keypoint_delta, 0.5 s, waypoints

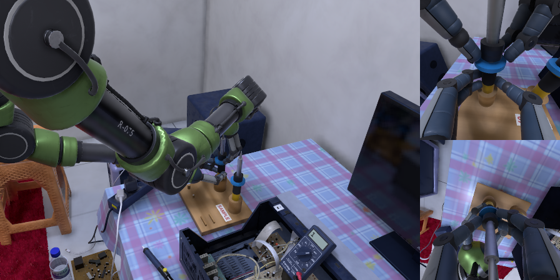R 68 650 863, 3 100 -2, 77 -3 -64, 25, tips 0 -22 145, 12 19 146, -12 20 146. L 65 709 857, 84 34 43, 46 0 -89, 16, tips 0 15 144, 12 -18 147, -12 -19 146. Base. Camera 800, 3 57 82, 100 -5 0

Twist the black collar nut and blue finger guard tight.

R500499500510498484486500521t500510497i500492498m500492498 L500500500493500513506500486t500480491i500522491m500519493 B500500500
